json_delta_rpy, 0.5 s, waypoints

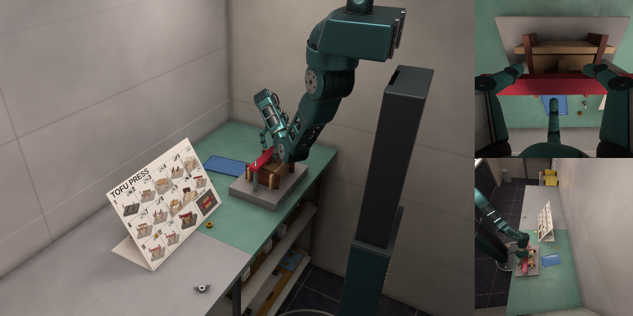R 360 -337 173, 5 1 -100, 56 82 4, 93, tips 0 -63 152, 53 31 152, -35 20 155. Base. Camera -171 987 1001, 40 -75 -53, -89 -47 -1

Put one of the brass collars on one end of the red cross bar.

{"arm": {"position": {"x": 0.1, "y": 0.1, "z": -0.1}, "grip": 0.55, "thumb": {"thumb_x": 0.0, "thumb_y": 7.9, "thumb_z": 0.7}, "index": {"index_x": -5.9, "index_y": -3.8, "index_z": -0.1}, "middle": {"middle_x": 2.0, "middle_y": -0.6, "middle_z": -2.0}}}
